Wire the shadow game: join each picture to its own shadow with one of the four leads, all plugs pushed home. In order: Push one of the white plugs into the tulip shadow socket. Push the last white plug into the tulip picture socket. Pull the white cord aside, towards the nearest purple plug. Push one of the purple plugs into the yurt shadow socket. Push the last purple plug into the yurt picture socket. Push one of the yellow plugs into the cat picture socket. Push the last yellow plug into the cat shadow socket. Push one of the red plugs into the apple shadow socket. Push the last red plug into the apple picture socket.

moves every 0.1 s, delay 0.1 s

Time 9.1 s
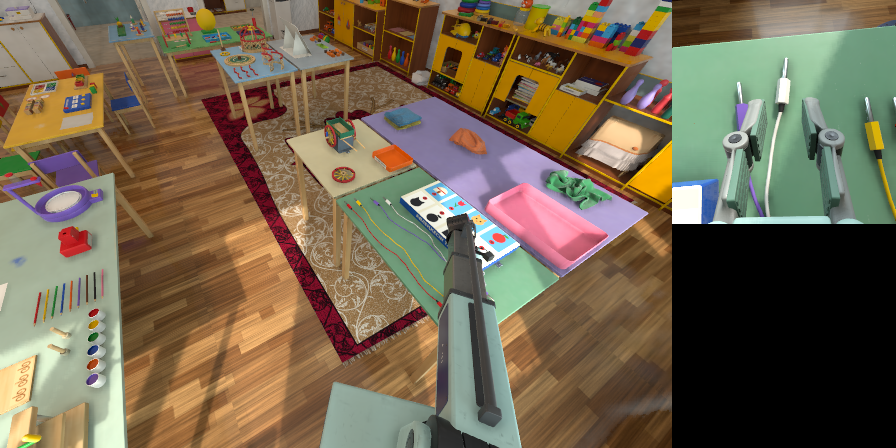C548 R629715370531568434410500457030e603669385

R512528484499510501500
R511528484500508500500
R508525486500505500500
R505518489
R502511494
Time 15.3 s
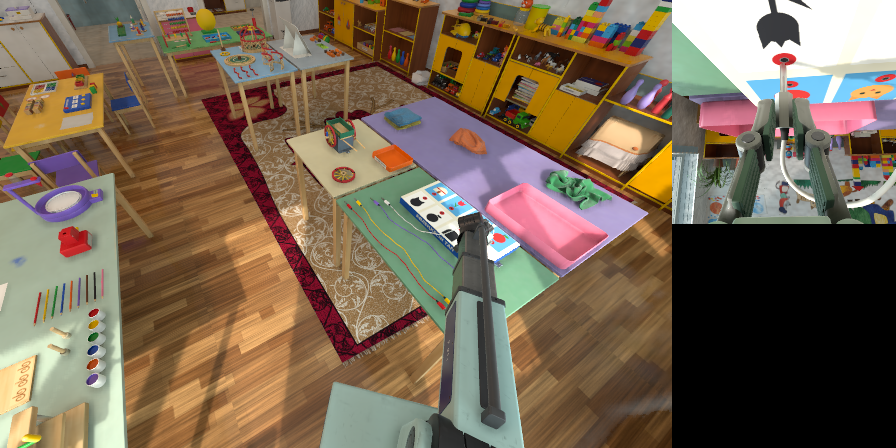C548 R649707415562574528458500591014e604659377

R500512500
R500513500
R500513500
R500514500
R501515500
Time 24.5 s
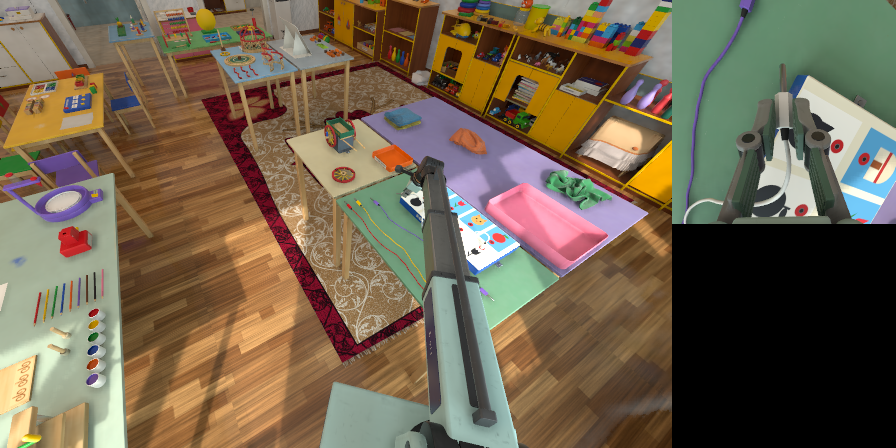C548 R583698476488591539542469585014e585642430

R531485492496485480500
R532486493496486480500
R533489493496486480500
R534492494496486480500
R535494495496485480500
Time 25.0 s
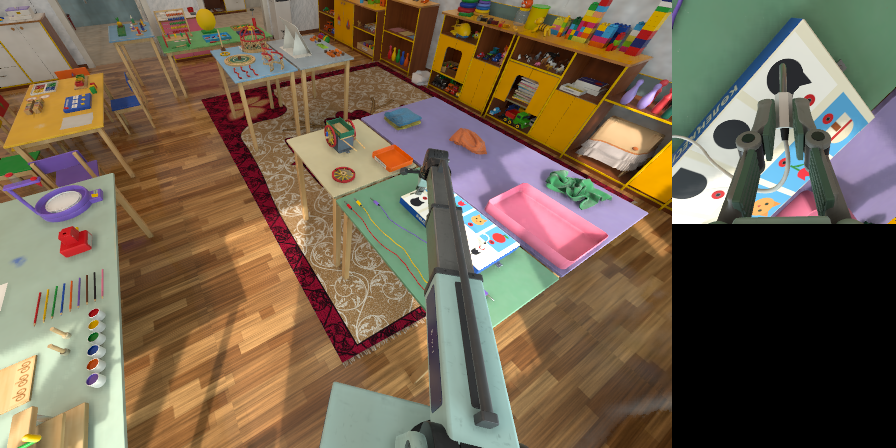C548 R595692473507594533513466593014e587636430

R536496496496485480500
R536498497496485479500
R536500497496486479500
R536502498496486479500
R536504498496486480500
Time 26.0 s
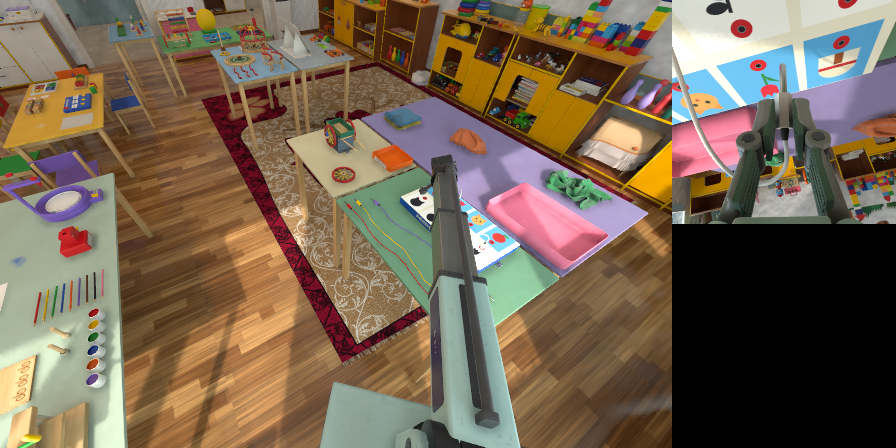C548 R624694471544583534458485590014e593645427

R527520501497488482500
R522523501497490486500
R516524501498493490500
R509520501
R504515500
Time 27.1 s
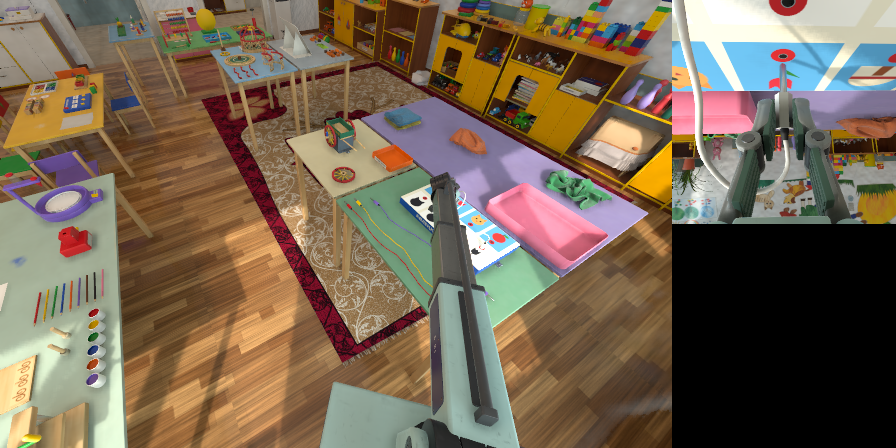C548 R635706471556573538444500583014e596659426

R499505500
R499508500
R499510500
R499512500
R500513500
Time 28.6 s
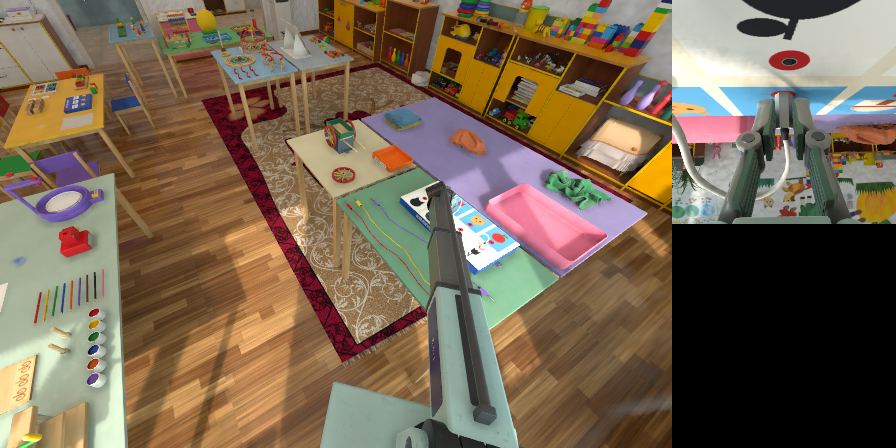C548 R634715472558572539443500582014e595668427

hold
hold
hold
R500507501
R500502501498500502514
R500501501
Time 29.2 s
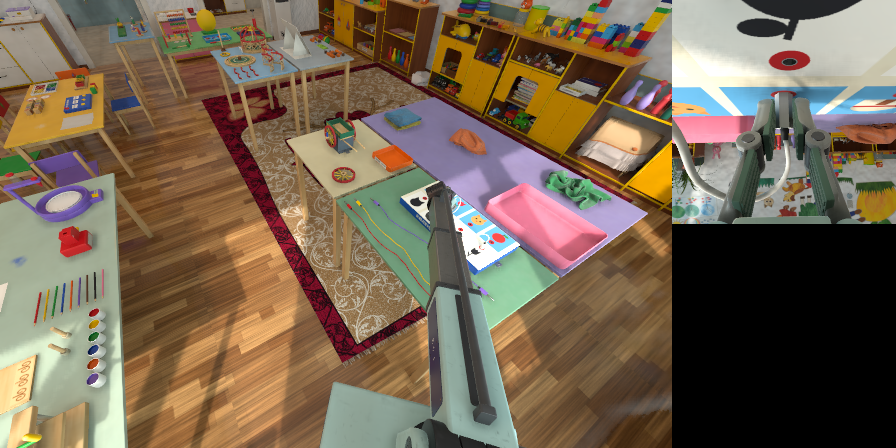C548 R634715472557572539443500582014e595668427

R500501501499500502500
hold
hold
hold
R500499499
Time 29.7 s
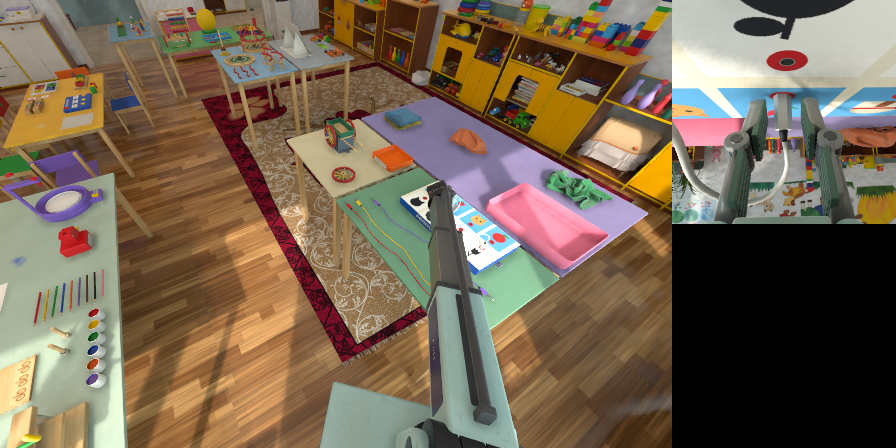C548 R634715472556573539443500583028e596667426

R499496498
R497491497
R494482494499499500500
R491475489497498500500
R491472483493495501500
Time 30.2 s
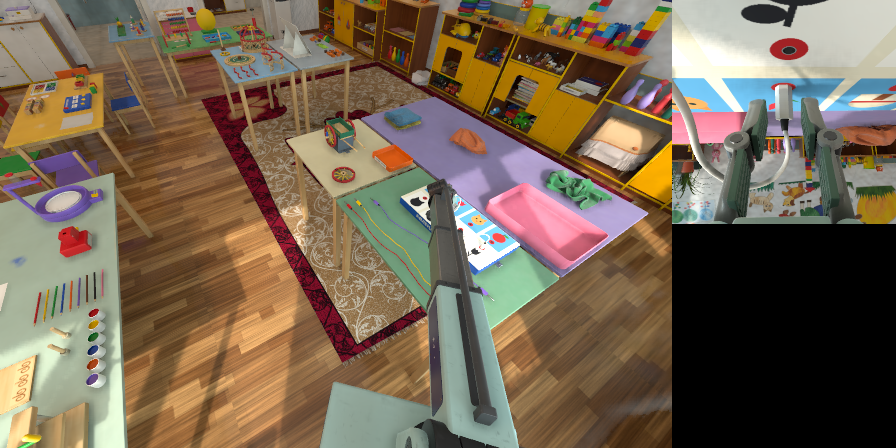C548 R633710470556574538443501582028e594663424

R492475477489492502500
R495481472485489503500
R496486468483487503500
R497491466481486503500
R498494464480486503500
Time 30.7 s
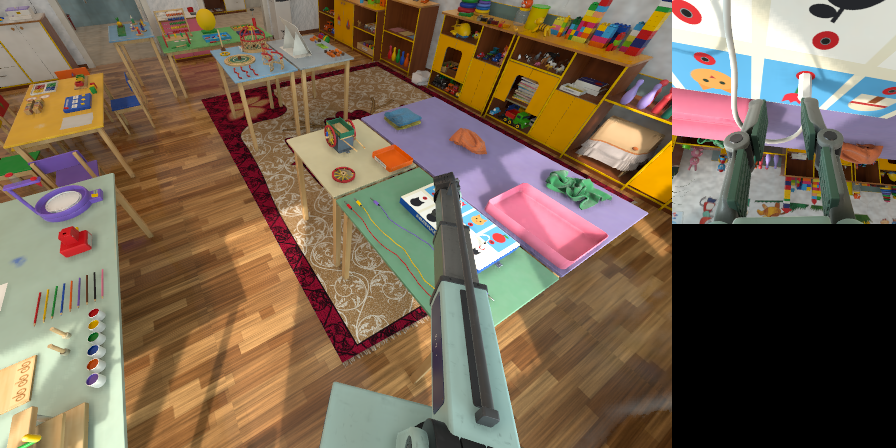C548 R630703458548582530431514571028e596651418

R499496464480486504500
R500498464480486504500
R500499464480486504500
R499500464480486503500
R499500463480486503500
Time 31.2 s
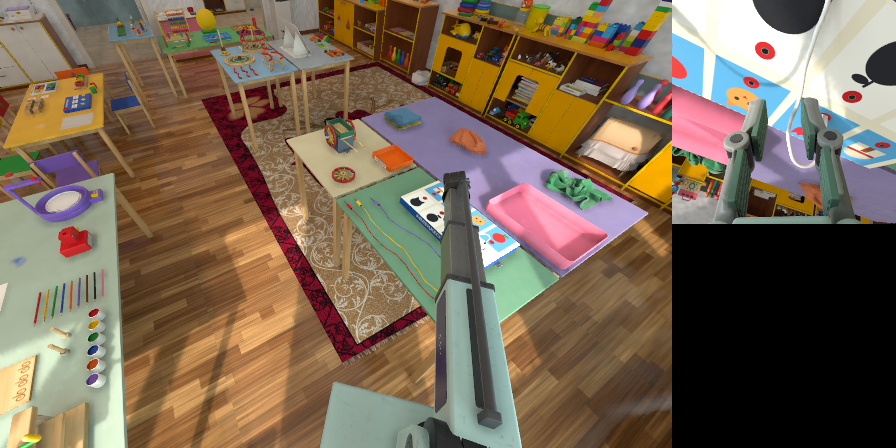C548 R630702444539591514418527550028e600646412

R500501463480485503500
R501501463480485504500
R501502464480486504500
R501502464480486504500
R500502464480486503500
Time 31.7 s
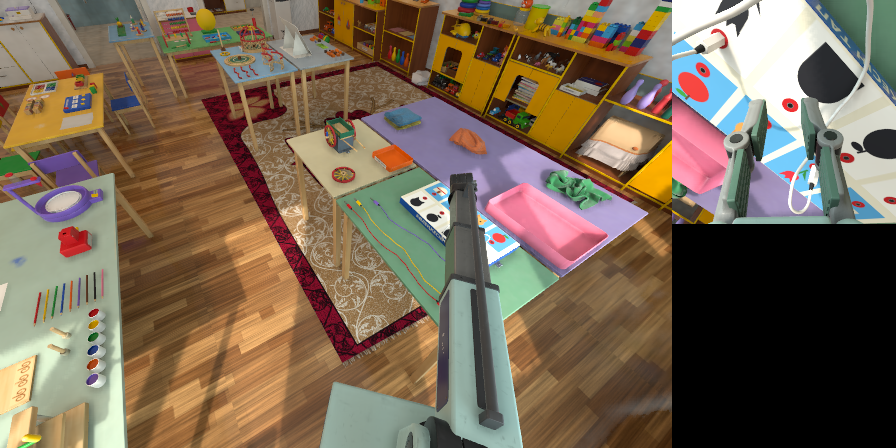C548 R630702429533594496409533523028e603645408

R501503463480486503500
R501503463480486503500
R502504463480486503500
R502504464480486503500
R502505464480486504500
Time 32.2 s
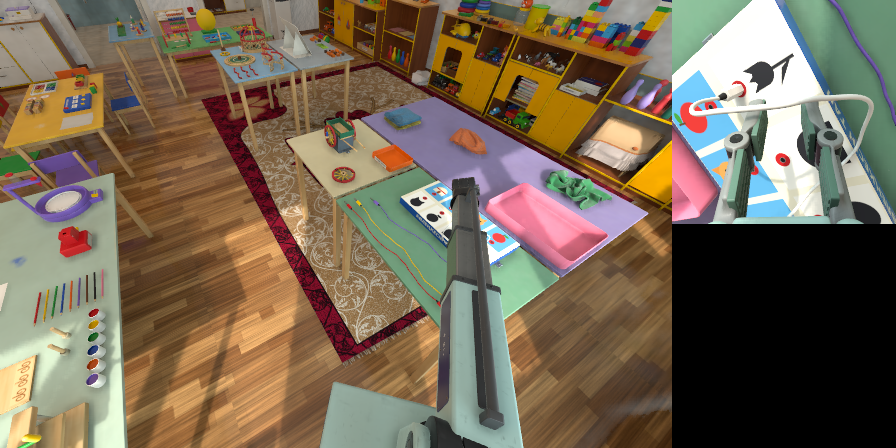C548 R630703414532592476405532494028e604647404

R502506464480486504500
R502506464480486503500
R502506464480486503500
R502507465480486503500
R503508465480486503500
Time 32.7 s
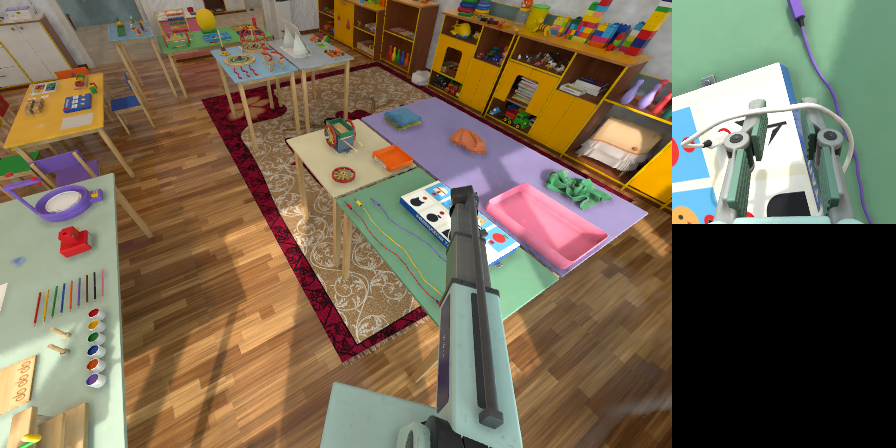C548 R631706399534584458408522468028e603653400

R504510465480486503500
R504511466480486503500
R504513468481487503500
R504514470483488503500
R503513474486491502500
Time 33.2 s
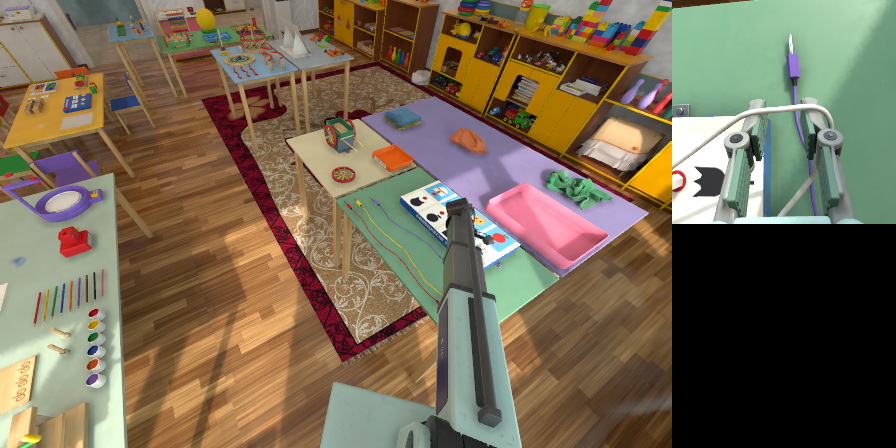C548 R633711386541573445416506446028e601663395

R502510478490495501500
R500506483495498501500
hold
hold
hold
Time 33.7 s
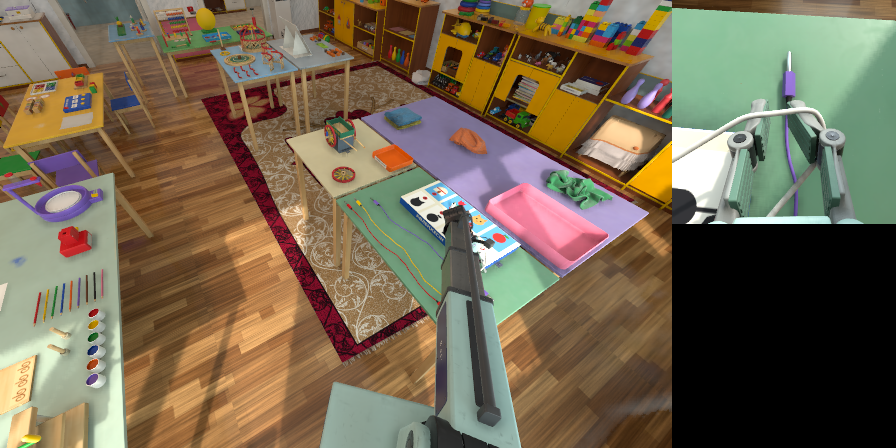C548 R634714383543569441419500441024e601667394

hold
R500505486
R503512481500502499500
R507520473499503499500
R510526467499503500500
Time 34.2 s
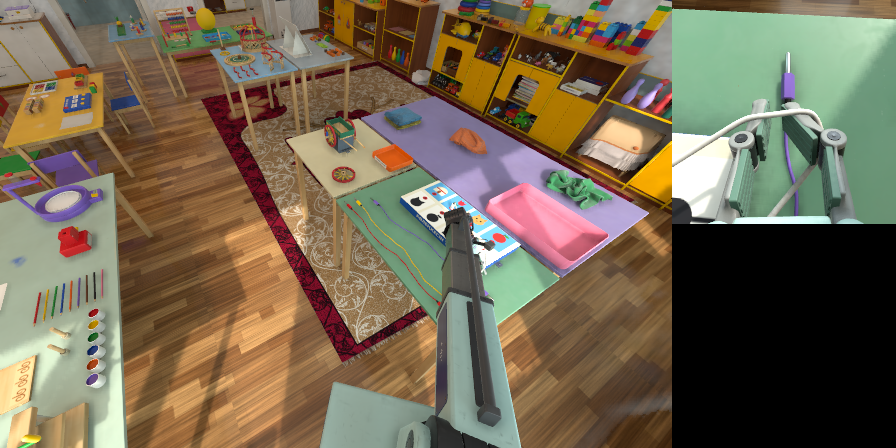C548 R636717381542568440418500442022e603670392

R510528466499503500500
R508526466
R500498498500500500500
R498494500
hold
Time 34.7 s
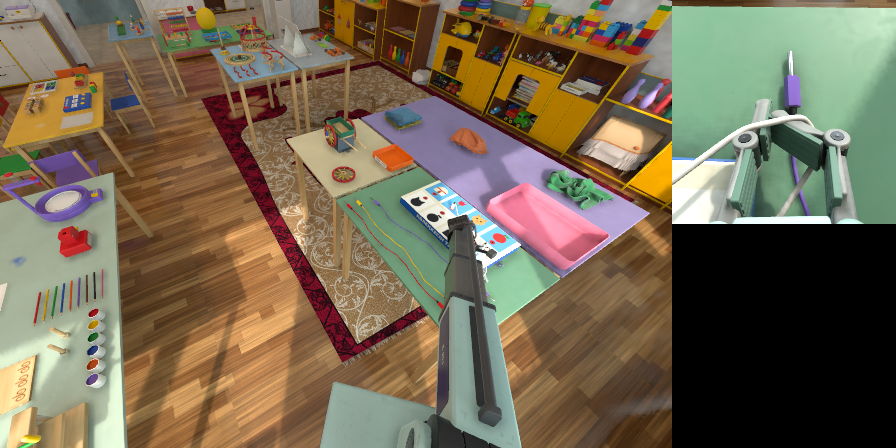C548 R638721380540568438416500446019e607674393

hold
hold
hold
hold
R500500490500499500500
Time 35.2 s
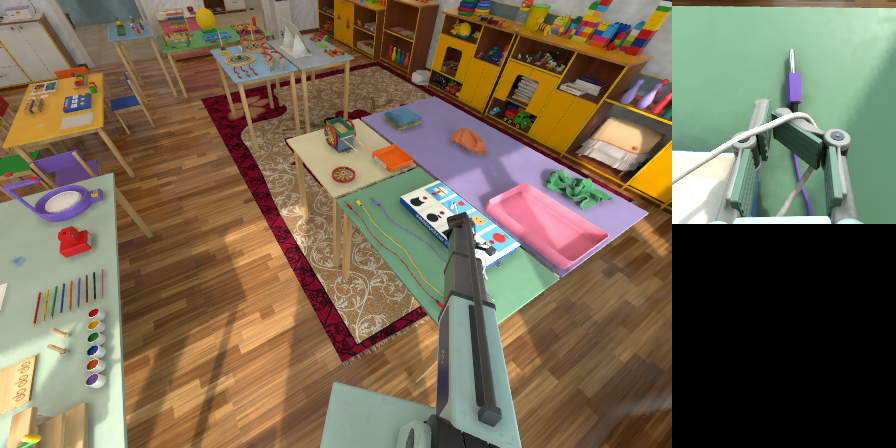C548 R638721381540568439416500445020e606674393

R498497492
R497492494
R493481500
R489469506
R487464511
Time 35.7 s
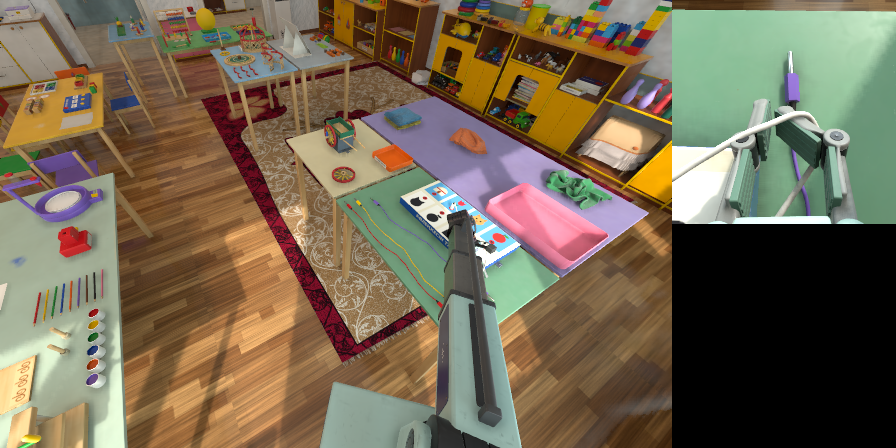C548 R636716382540568439416500445022e605670395

R487465512
R491474510
R494485506
hold
hold
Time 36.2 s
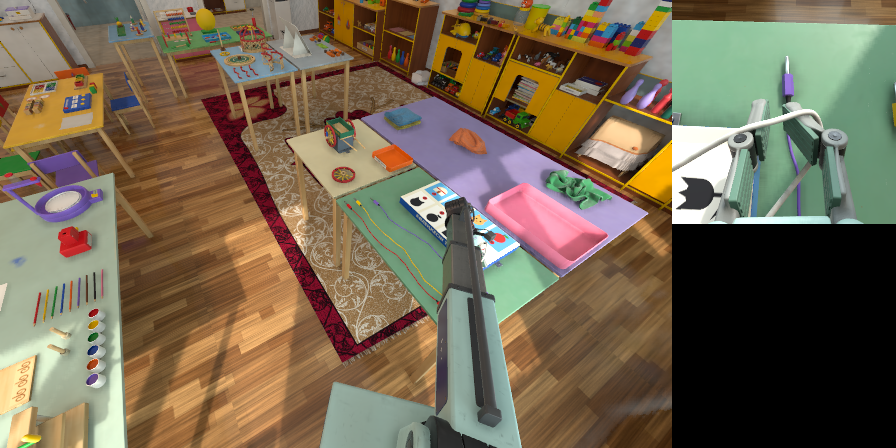C548 R633707386540568439417499444024e602662398

hold
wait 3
R500500499
R502505496
R504512492
R507522485
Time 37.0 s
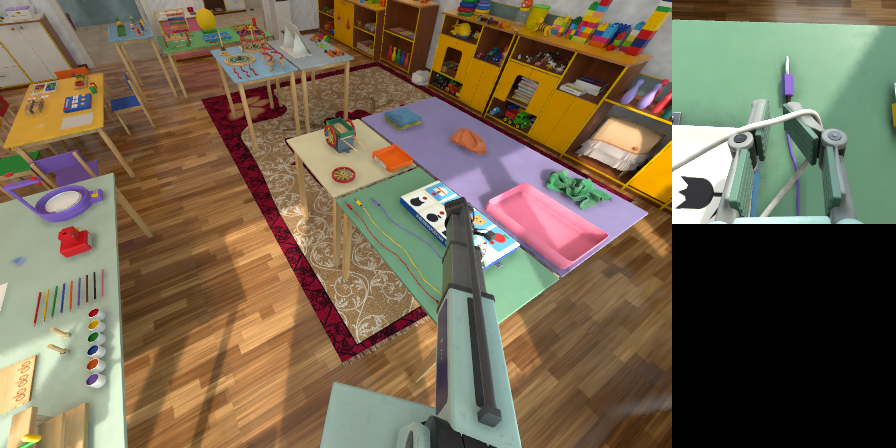C548 R634708385541568439417499444024e602663397

R510531479
R512535476
R511536474
R510531474
R508527475
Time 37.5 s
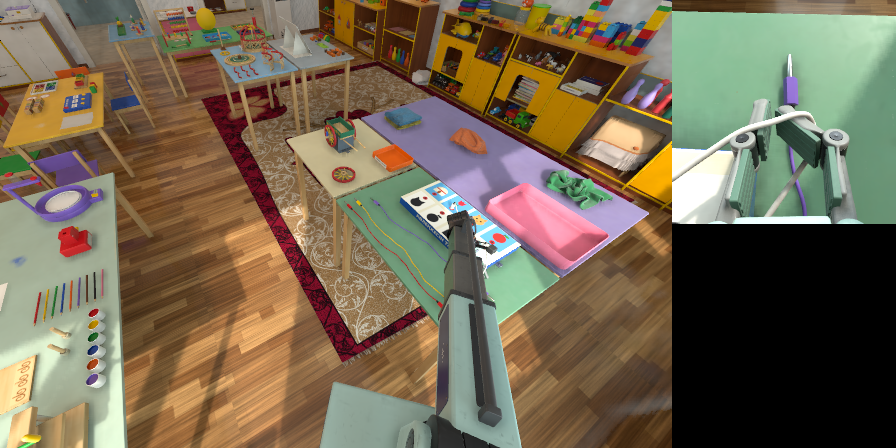C548 R638721379540568439417500445019e606674391

R505519478
R503513481500499500490
R501508481499499500490
R500505481499499500490
hold
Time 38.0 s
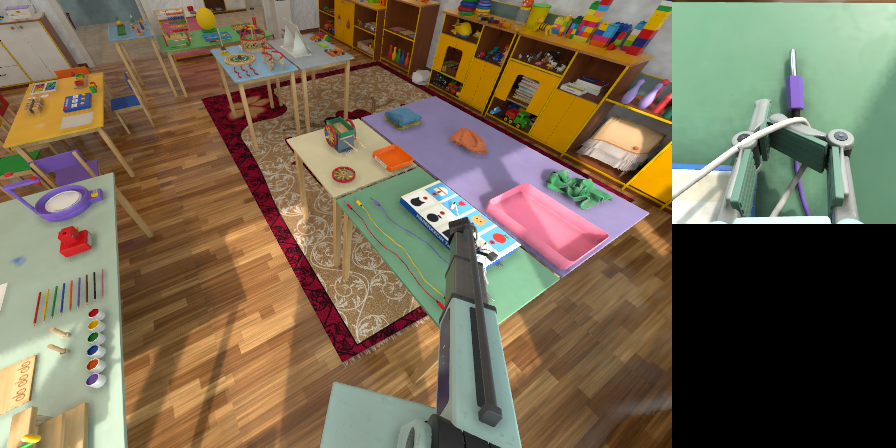C548 R640726378539569439416500446019e608678391

hold
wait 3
R498499486500498499509
R495494491
R491485499
R488477507500498500500
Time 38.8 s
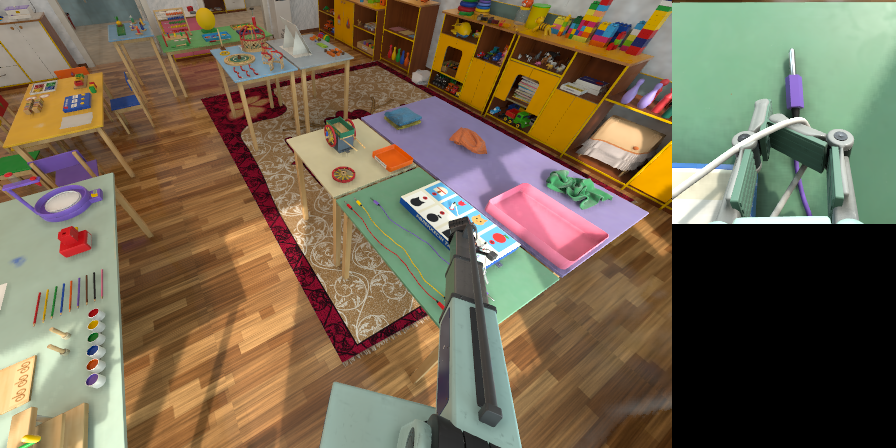C548 R639724379539569439416500446019e607676392

R487472516502498501500
R487469524505499503500
R489468531509499506500
R493476526509500506500
R497487516
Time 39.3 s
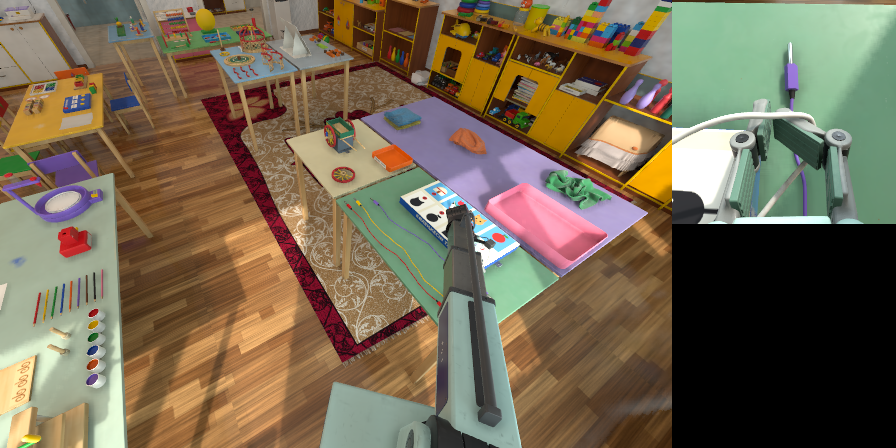C548 R634713388538574444417500444023e604663398

R499495507
hold
hold
hold
R500500500
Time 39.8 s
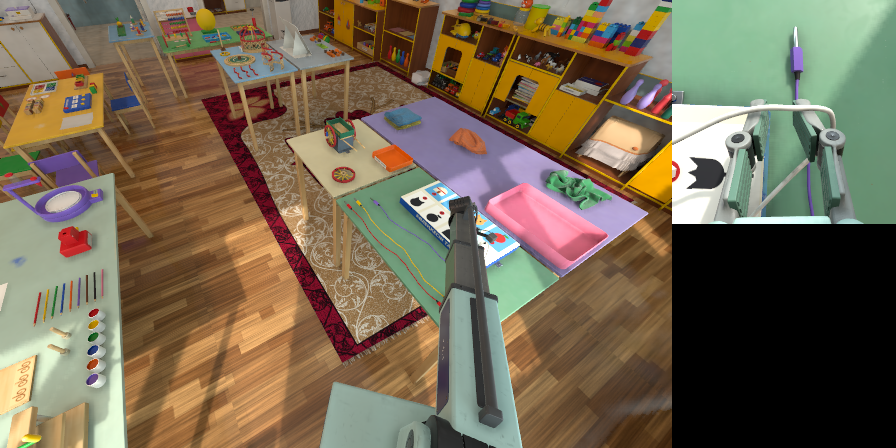C548 R634711391536577447417500445027e605661398

hold
R500499502501500501500
R499495508503500502500
R499489516507500505500
R498481527512499508500
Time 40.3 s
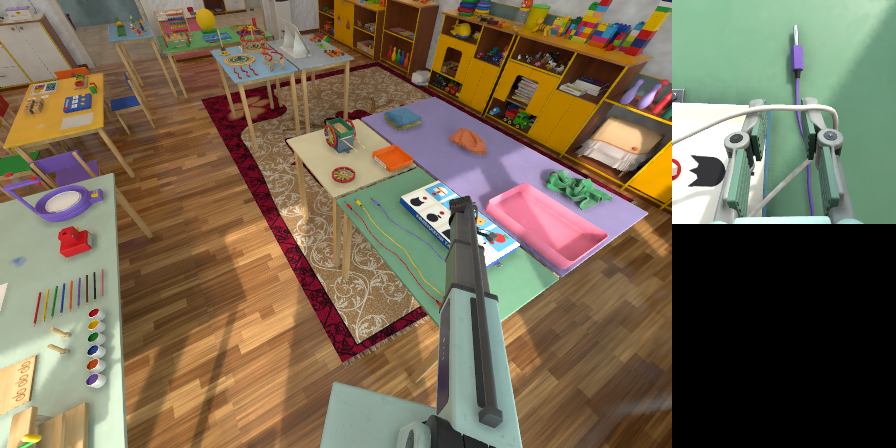C548 R634710392535578448417500445028e605659399

R497474537516499510500
R496471542518499512500
R496470542517499512500
R497475536515500510500
R498481527511500508500
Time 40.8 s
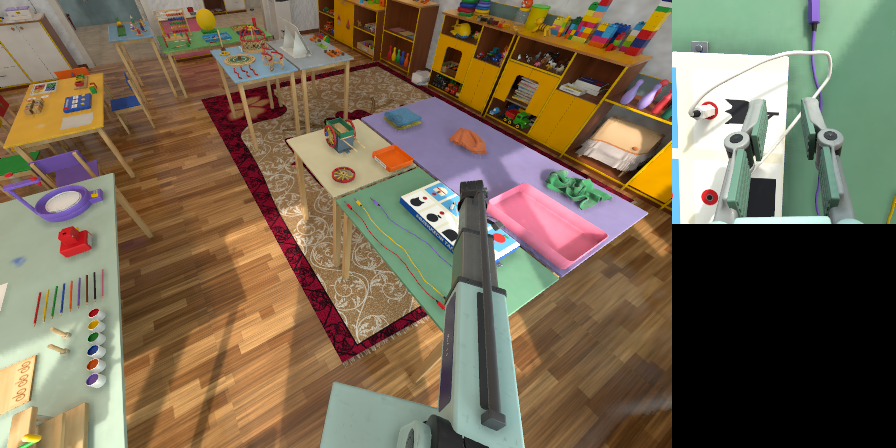C548 R632699407523592467417500444028e611643403

R499489516507500505500
R499495507
hold
hold
hold
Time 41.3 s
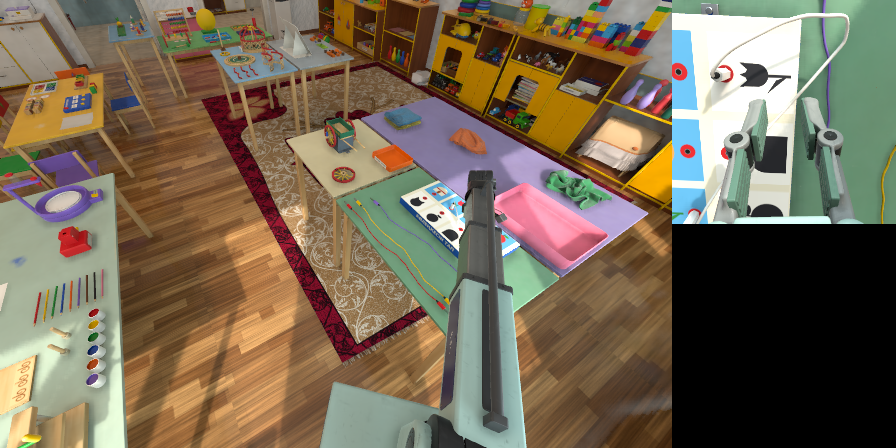C548 R632696412517595474417500444028e612639404

hold
R501500491497500498500
R503500481494500496500
R505501464489500492500
R507503451484500489500
R508509442481500487500
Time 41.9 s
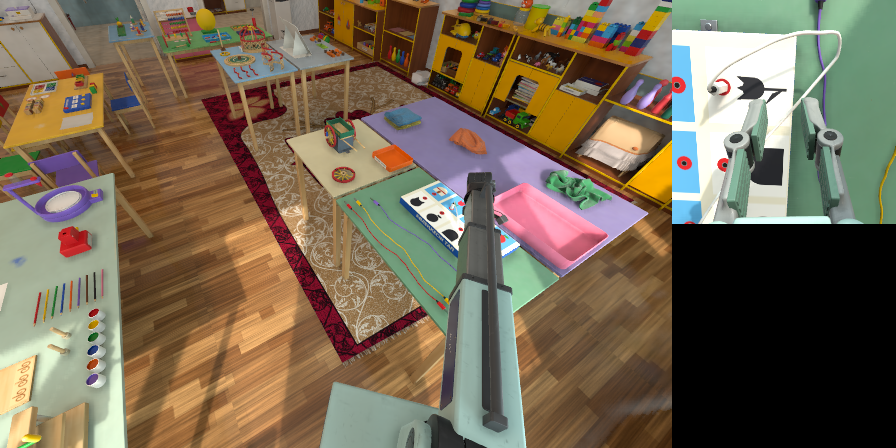C548 R633696405522592467417500444028e610641400

R509515439480500486500
R509523443480500486500
R509528450481500487500
R507528464485500490500
R505523477490500493500
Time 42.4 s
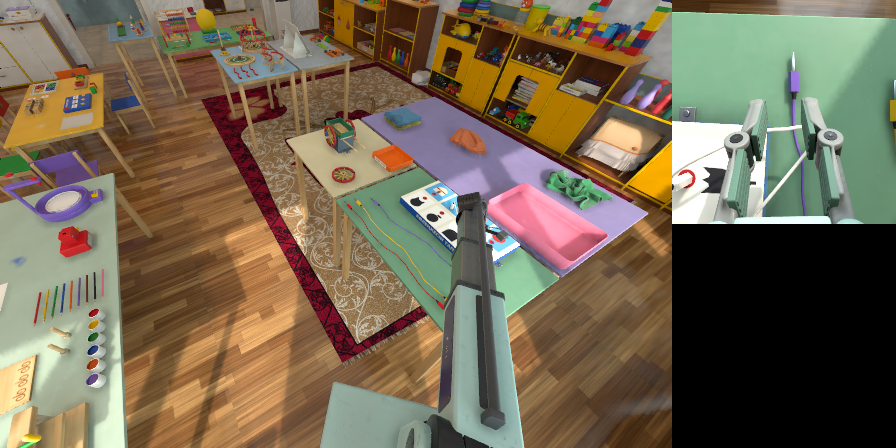C548 R636704382538574444417500444028e605658391

R503515488494500496500
hold
hold
hold
hold
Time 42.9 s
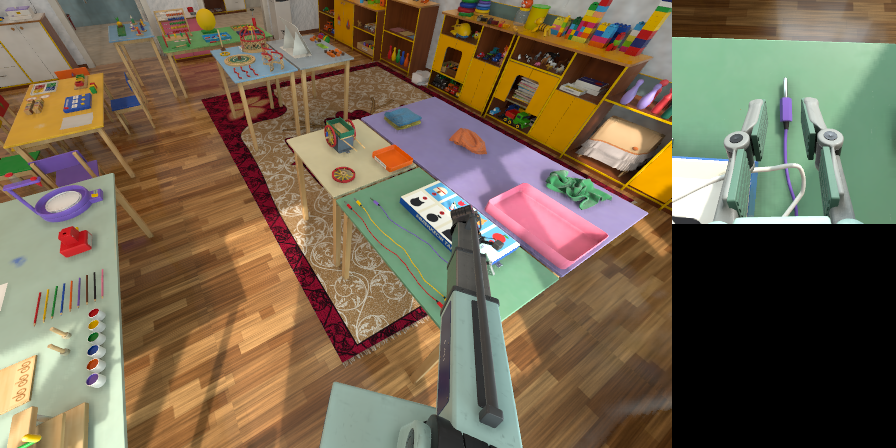C548 R637709378541568439417500444028e605663390

R500508499
R501518498
R502531496
R504539494
R505539492
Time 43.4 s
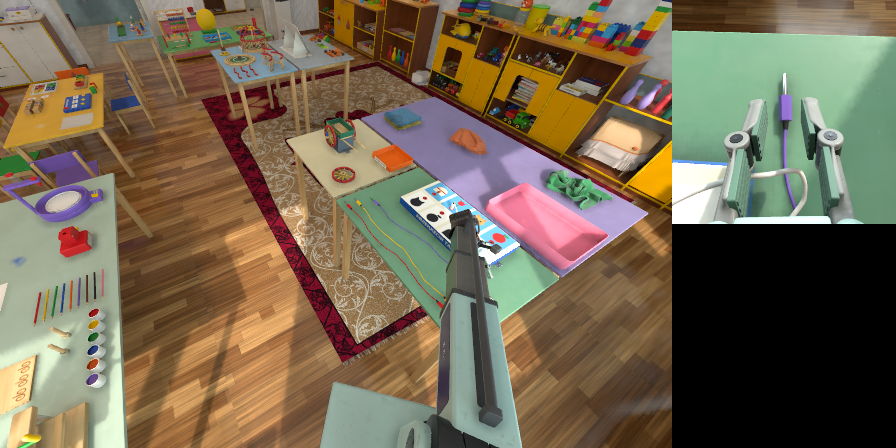C548 R638717377541568439417500444028e605670389

R506533491
R505523492
R503515494
R502508497
hold
